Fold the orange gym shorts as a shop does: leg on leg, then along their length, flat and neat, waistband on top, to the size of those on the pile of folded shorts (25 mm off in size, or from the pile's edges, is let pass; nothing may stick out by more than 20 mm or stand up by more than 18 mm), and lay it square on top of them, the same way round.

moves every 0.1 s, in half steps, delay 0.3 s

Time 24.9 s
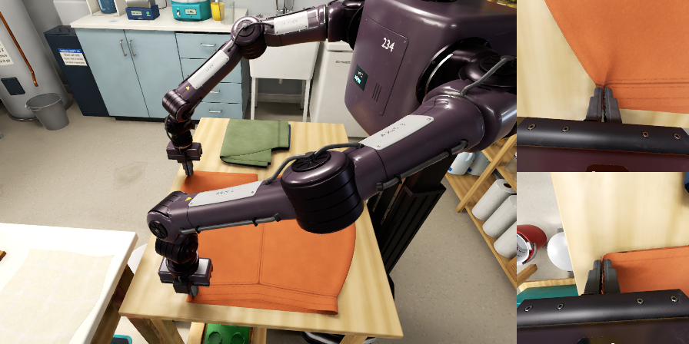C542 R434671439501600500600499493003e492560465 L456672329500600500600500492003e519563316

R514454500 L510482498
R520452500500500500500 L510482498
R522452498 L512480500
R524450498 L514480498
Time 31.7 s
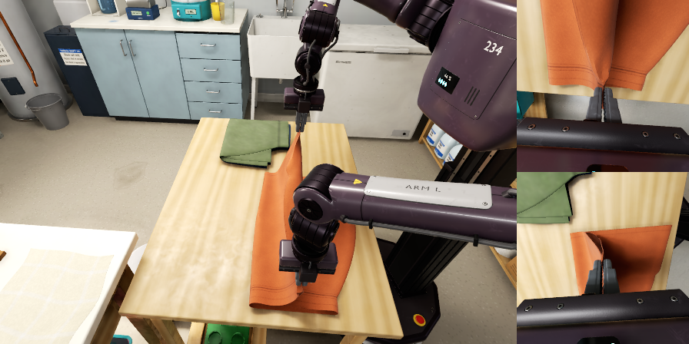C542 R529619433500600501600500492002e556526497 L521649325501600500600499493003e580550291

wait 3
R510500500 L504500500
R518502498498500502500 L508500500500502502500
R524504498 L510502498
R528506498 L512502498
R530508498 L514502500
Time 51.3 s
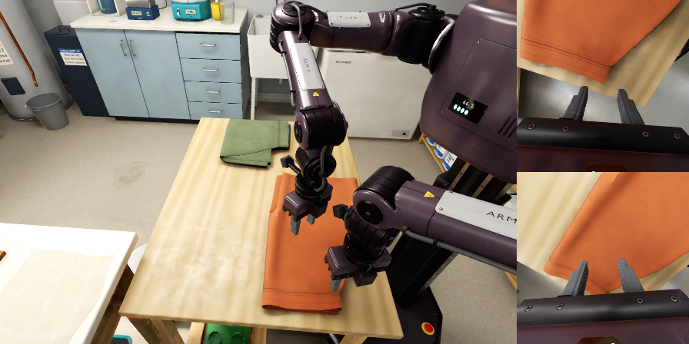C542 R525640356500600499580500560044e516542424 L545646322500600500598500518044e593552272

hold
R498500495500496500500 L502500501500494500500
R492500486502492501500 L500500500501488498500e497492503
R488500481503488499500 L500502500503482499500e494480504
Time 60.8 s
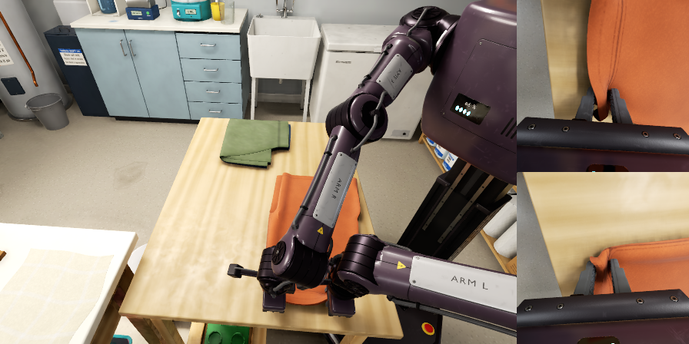C542 R506672328502598521508479598018e545569368 L541672326502598521508479598018e596572275

R504502512500500500495 L502502507500500500494
R503500514 L504502508
R502500513500500500494 L504504508498500499500
R502502513500500500495 L504502508
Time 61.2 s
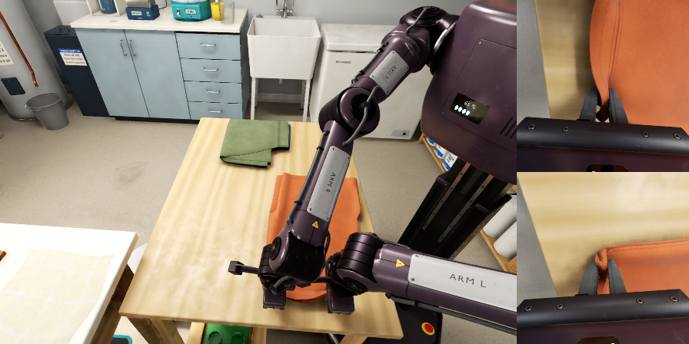C542 R506672330502598521507479598011e541567371 L541672327501598521508479597012e596573275

L504502506498500499494
R500502511 L503504503500500500494
hold
L505504498
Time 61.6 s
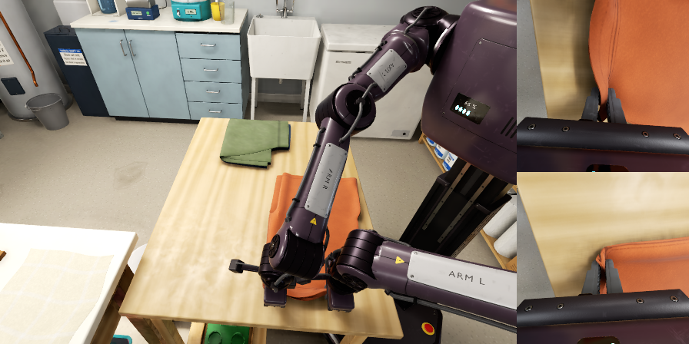C542 R507671331502598521507479598008e539566372 L541671328501598521508479597011e596573276

hold
hold
hold
hold
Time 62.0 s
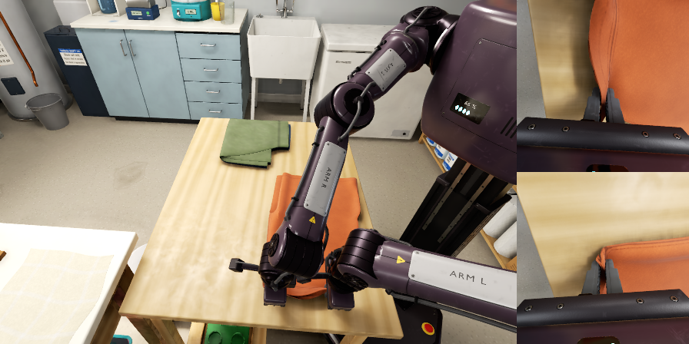C542 R507671331502598521507479598008e539566372 L541671329501598522508478597008e596573275

hold
R500502506
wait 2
R499496508 L504500499
R500488511497500501500 L506492502496500499500
R499482515 L504486506
R501478515497500501500 L503480510496500499500
R502474513496500501500 L503476510496500499500
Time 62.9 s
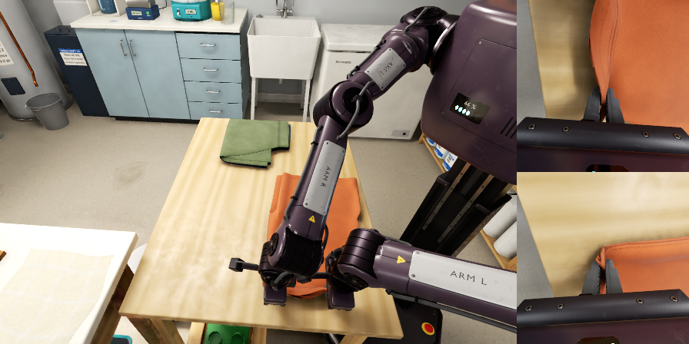C542 R507670331502598521507479598007e538566373 L541670329501598521508479597008e596573275

R503472514496500501500 L504472512496500501500
R503470514496500501500 L504472512496500501500
R503470516497500501500 L503470514496500499500
R503468516497500501500 L503468516496500499500
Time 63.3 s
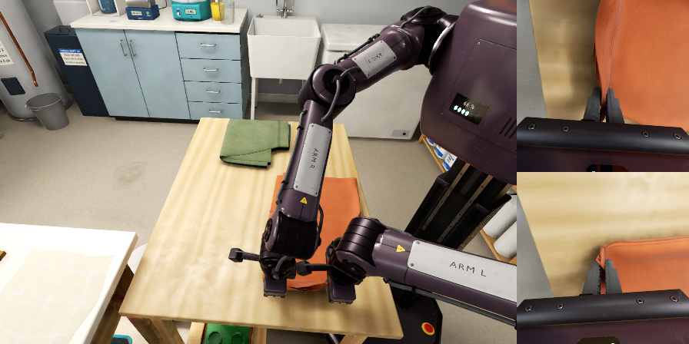C542 R507667333502598519507481598006e531560380 L542667330501598519508481598008e595571275

R504468518496500501500 L502468518496500501500
R503468520496500501500 L504468518494500500500
R503468520496500501500 L504468518e483480511
R503468520496500501500 L503468520496500501500e478470513
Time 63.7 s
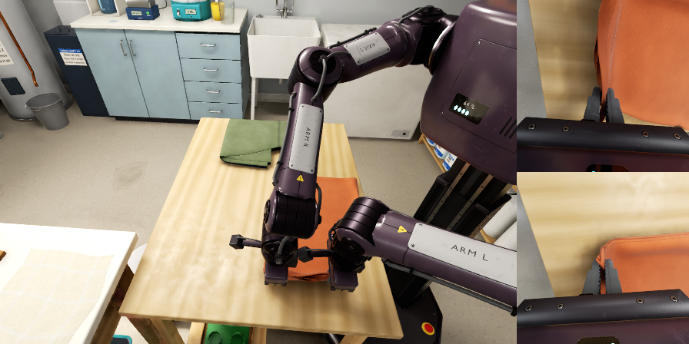C542 R507660336501599516507484598006e525555387 L542660333501599516507484598008e594569276

R503468520496500501500 L503468520496500501500e478466513
R505468521496500501500 L504468518496500501500e478460513
R503468520496500501500 L506468519494500500500e476462519
R504470523496500501500 L505470521e477470522
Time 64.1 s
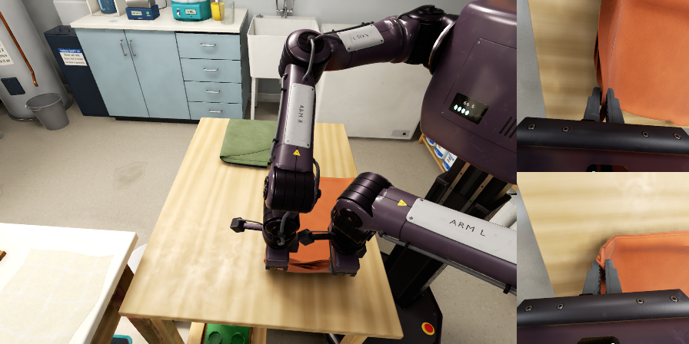C542 R507652341500599512507488599006e521549396 L542653338501599512508488599008e590564278

R503470522496500501500 L505472521496500499500e480466520
R503472520496500501500 L504474518494500500500e482466521
R504474518496500501500 L504474518e481472523
R504476518 L504476518496500499500e483468524
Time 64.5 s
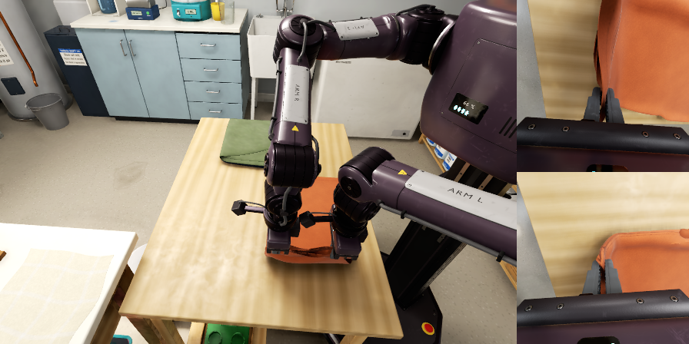C542 R508646345500600508507492599006e518545405 L543646342501600508507492599008e586556281

R504478518497500501500 L504478518496500501500e483464524
R505480517496500501500 L505480517496500501500e485468522
R505482517496500501500 L505482517496500501500e489478519
R503482514496500501500 L503482516496500501500e489476524
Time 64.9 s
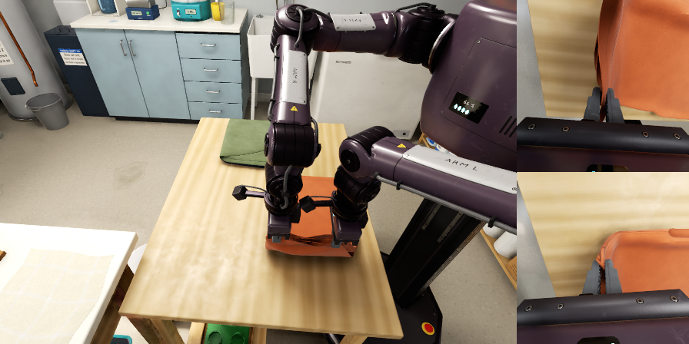C542 R508640350500600505507495600006e517541412 L543641346501600505507495600008e582548286

R505484517 L505484515e491482518
R503484514497500501500 L504484512498500499500e493486514
R505488510497500501500 L505488510498500499500e493490519
R505494510 L505492510497500501500e494490517
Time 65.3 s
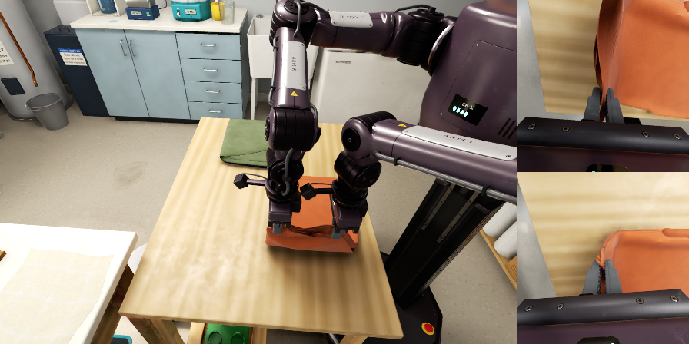C542 R508637353500600502507498600006e516540419 L543637350501600501508499600008e580542290

R504490508498500499500 L504492508497500501500e495488513
R501492503 L502494505e496488511
Le498498506
hold
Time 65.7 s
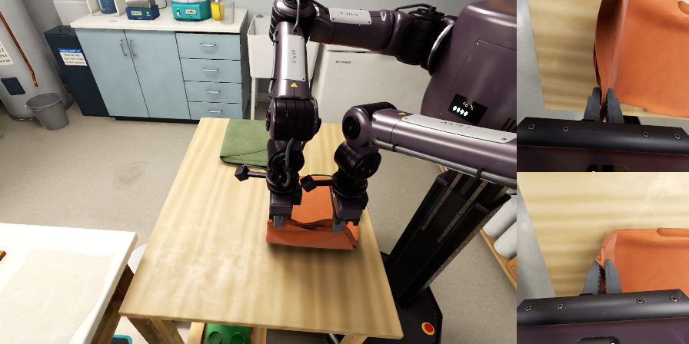C542 R509634356500600500507500600006e516539424 L543635352501600500507500600008e578539294

L503498497
hold
hold
R503498499 L504498499
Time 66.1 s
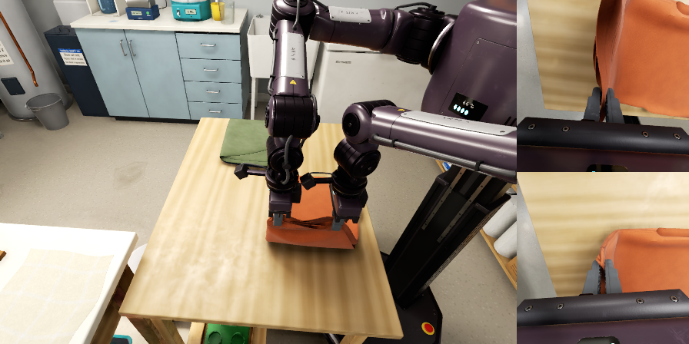C542 R509634356500600500507500600006e516538425 L543635353501600499507501600008e578537295

R503498497 L505498498
hold
hold
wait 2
B498498500
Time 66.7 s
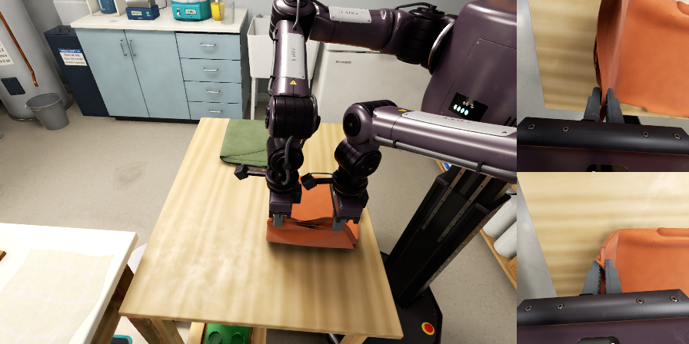C542 R509634356500600500507500600006e516538424 L544635353501600499507500600008e578537294

B494491500
B487481500
B480471499
B474462498
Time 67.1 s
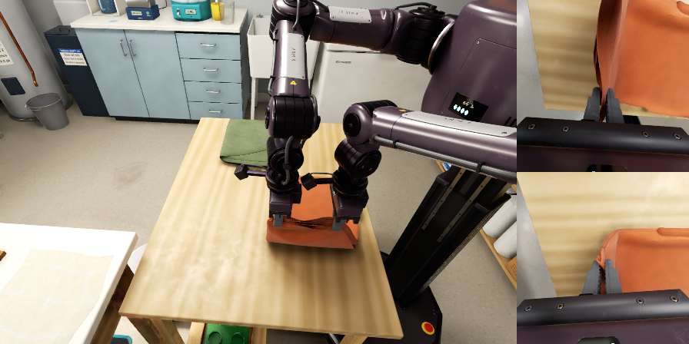C542 R509634356500600500507500600006e516538425 L544635353501600500507500600008e578537295

L503498510 B469455498
B466451499
B464449499
B464449498
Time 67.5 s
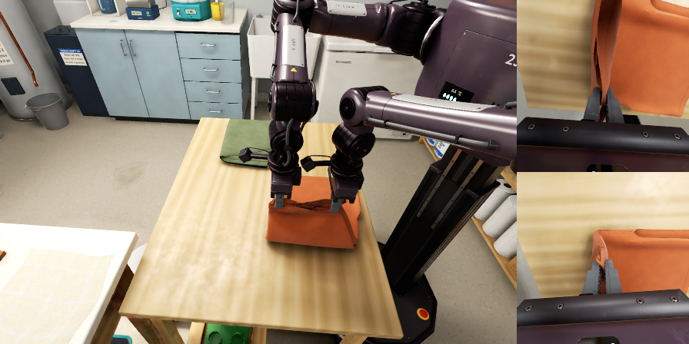C542 R510634373500600500508500600006e518538440 L545634370501600500508500600008e579537309

B465450498
B468453498
B471458498
B476466499
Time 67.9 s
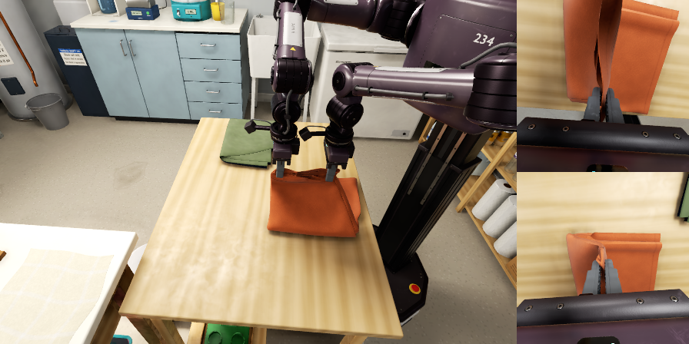C542 R513634402500600500508500600006e521538467 L548635399501600499508501600008e581537337

B482475499
B489484500
hold
hold
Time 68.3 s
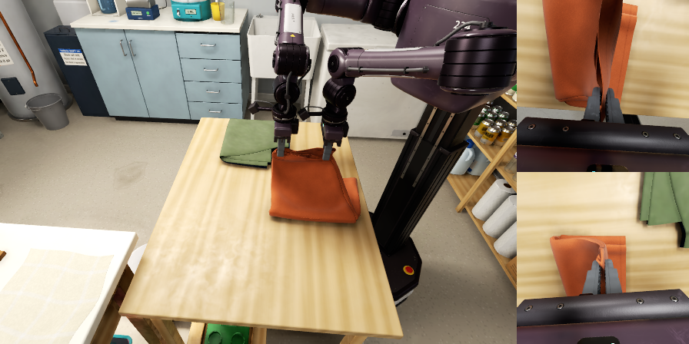C542 R515634424500600499509501600006e523538490 L550635421501600499509501600008e583538359

hold
hold
hold
hold
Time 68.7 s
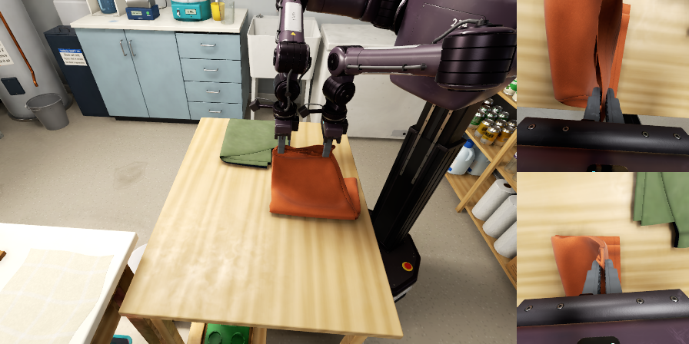C542 R515634426500600500509500600006e524538494 L550635422501600500509500600008e584538364

hold
hold
hold
hold
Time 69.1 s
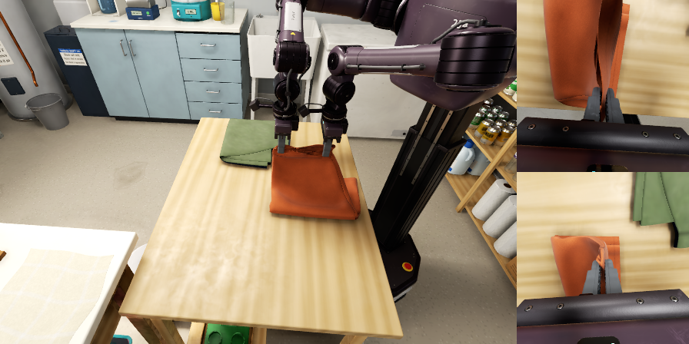C542 R515634427500600500509500600006e524538495 L550635423501600499509501600008e584537364

hold
R504502506 L504502506
R504504508 L504506508
R505508510 L503508510
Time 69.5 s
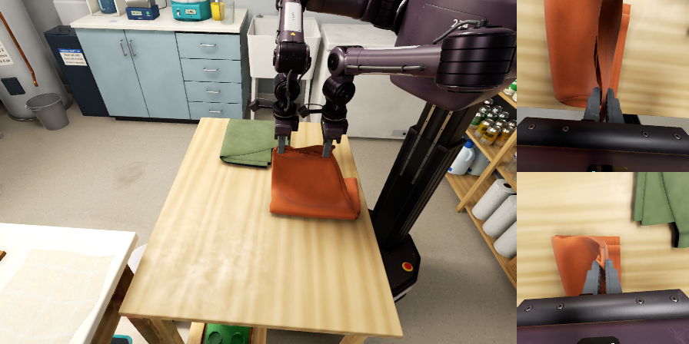C542 R515634426500600500509500600006e524538495 L550635423501600500509500600008e584537364

R505510510 L503510510
R504514512 L505512510
R504514512 L506514513
R506516513 L505516515
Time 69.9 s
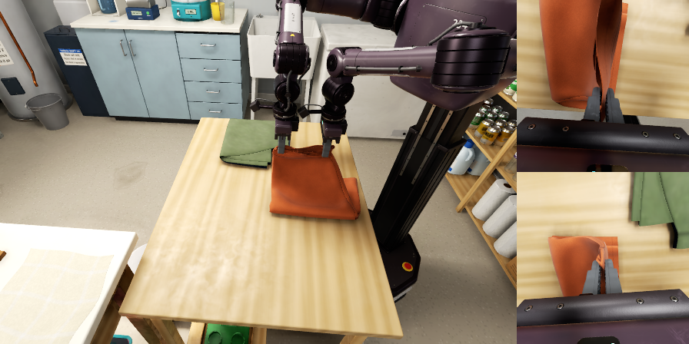C542 R516636428500600500509500600006e524539496 L550636424501600499509501600008e583539366

R505518515 L505518515
R505520517 L505520515
R505522517 L505522515
R505524515 L507522515
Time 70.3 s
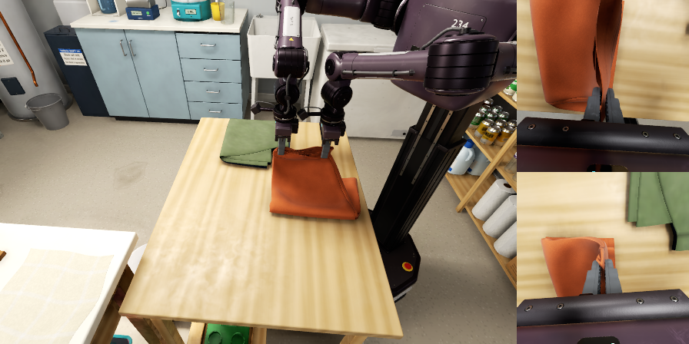C542 R516640431500600500509500600006e524541498 L551640428501600499509501600008e582541368

R505524515 L507524517
R507526517 L505526517501498503500
R507528517 L505526517
R505526517 L505526515500500500500
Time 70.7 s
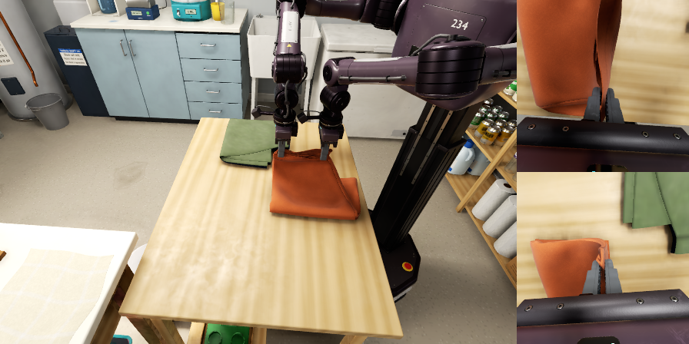C542 R517645435500600500509500600006e524543501 L551645431501600499509501600008e581545371

R505526517 L507528515
R505528515500498500500 L507528517e499536515
R505528515 L505528515e500536513
R505526515e503510499 L504526512e499526515
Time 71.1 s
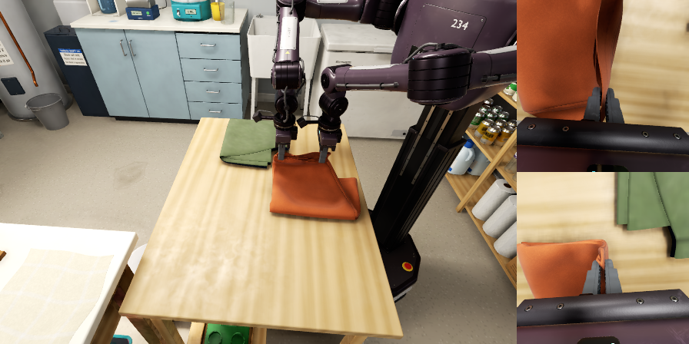C542 R517652439500600500509500600006e524546503 L552652435501600500508500600008e580549375

R504526512 L504526512e502528513
R505524510 L505524510e506536508
R507524511 L506524508e506536506
R504520508 L506522508e503524510
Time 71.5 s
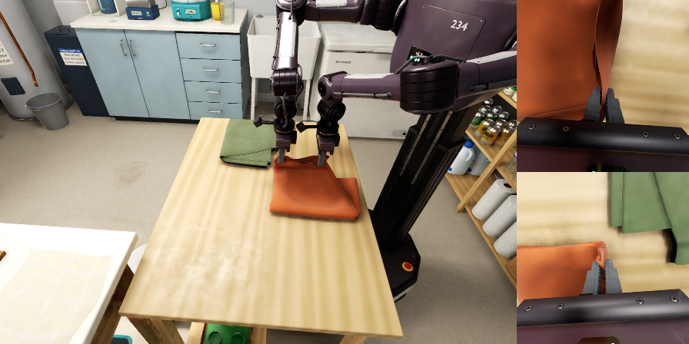C542 R518658442500600500508500600006e524549504 L552658439501600500508500600008e580556378

R502518507 L506518508499498502500e504522508
R502514507 L504514508e507526505
R504512506 L503512503
R504508501 L504508501
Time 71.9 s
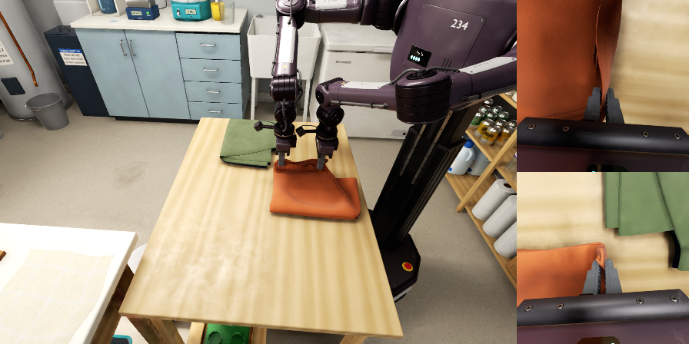C542 R518664444500600500508500600006e524551505 L553664441500600500508500600008e581563380

hold
R503498499
hold
hold
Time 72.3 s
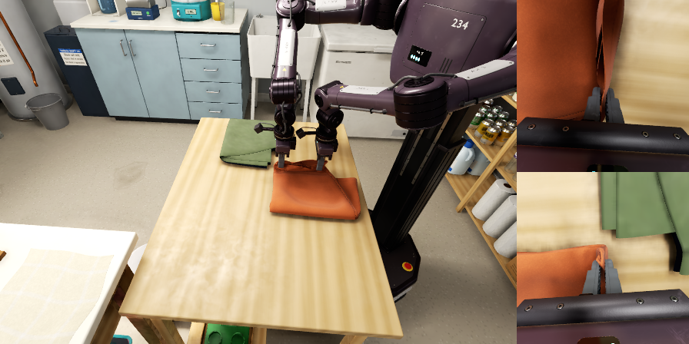C542 R518666445500600500508500600006e525553505 L553666442500600500507500600008e581566381

R503498503 L503498503
R504498508 L504498506
R503500510 L503498510
R502500511500500500507 L503500510500500500507
R502498511 L505500510
R503498510500500500519 L505498510502500501519
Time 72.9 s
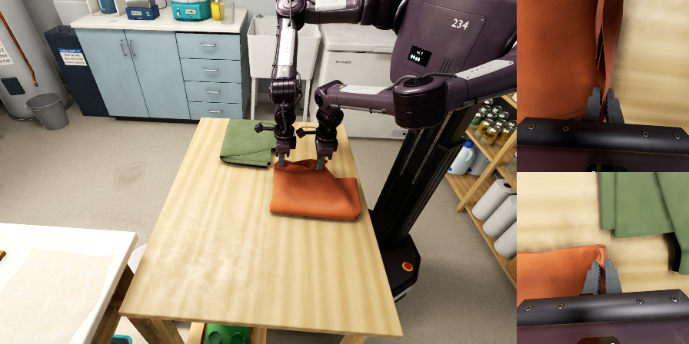C542 R519666446500600500508500600006e525552505 L553666442500600500507500600008e581566382

R504498508 L503498510
R504498508502500501513 L504498508500500500520
R503498510 L504498508
R503498510500500500510 L503498510500500500510
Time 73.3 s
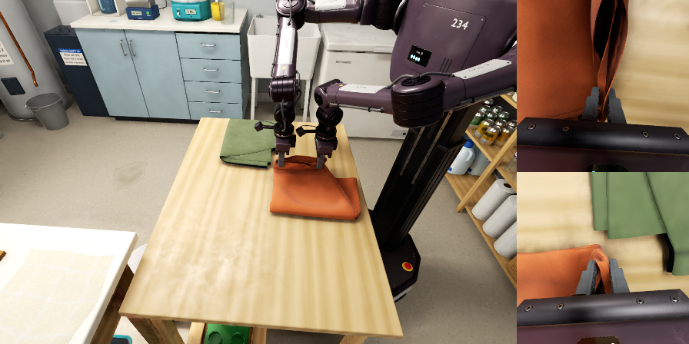C542 R519666448500600500508500600025e525552508 L554666445500600500507500600018e581567383

R503498510 L503498510
R503496510500500500504 L503496510500500500504
R503494510 L503494510
R504492508 L504492508
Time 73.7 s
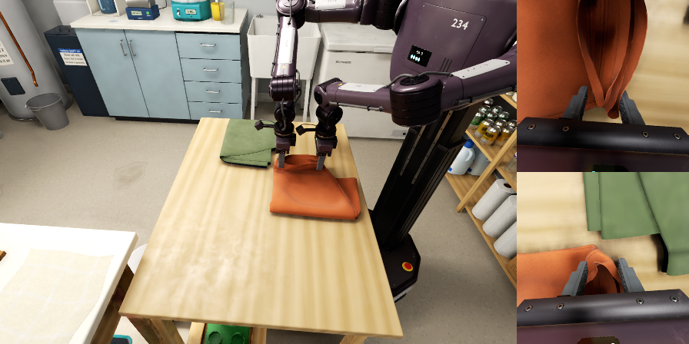C542 R519666450500600500508500600048e525552509 L554666447500600500507500600048e581567385

R502486505 L503488503
R502480501 L502482501
R503472497 L501472496
R503464492 L503464492
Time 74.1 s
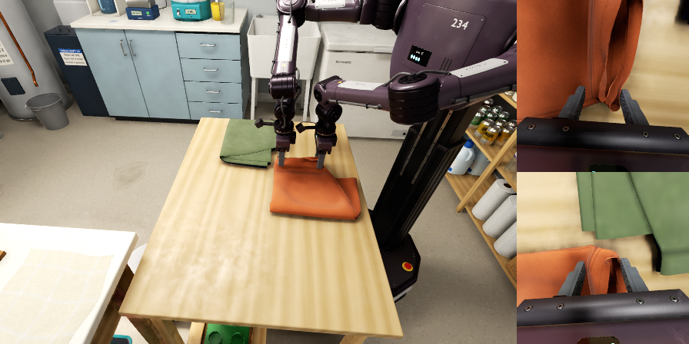C542 R519665452500600500508500600052e526551511 L554665449500600500507500600052e581567387

R502458488 L502458488
R502452484 L502452484
R502452477 L502452477
R501454473 L501454473
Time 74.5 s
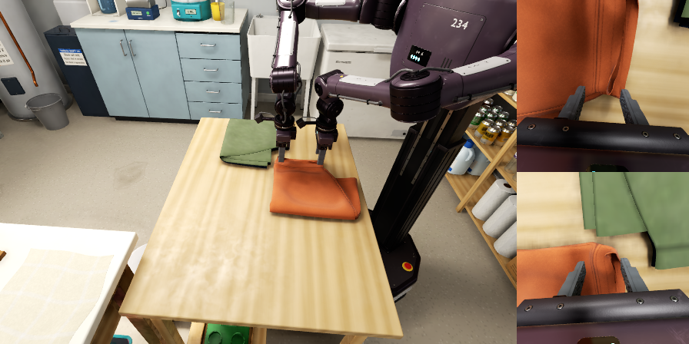C542 R519659452500600500508500600052e526549513 L554660449500600500507500600052e580565385

R500460468 L499460466e500464470
R499466466 L499468466e499452474
R500474468e495486473 L500476468e502466475
R501482473e494488475 L501482473e503482480
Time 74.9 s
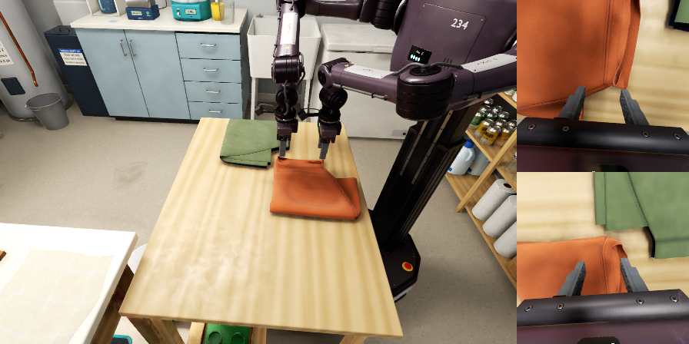C542 R519649447500600500508500600052e526545512 L553649444500600500507500600052e580560379

R502490484 L502490484e501492490
Le501500496
hold
L504500501
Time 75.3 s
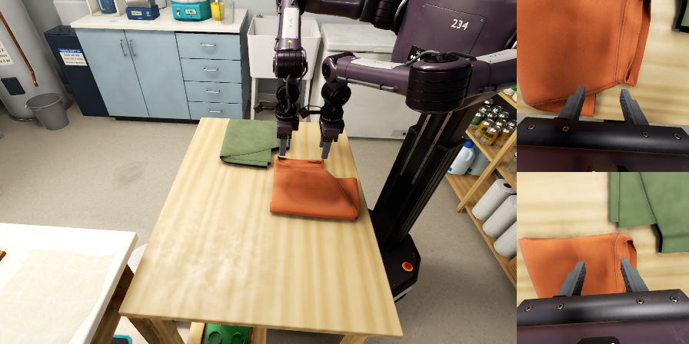C542 R518644441500600500508500600052e525542506 L553644438500600500507500600052e580552373

hold
hold
R503498484 L508498484502500501500e503486486
R504498470502500501503 L513498469502500501503e509478469
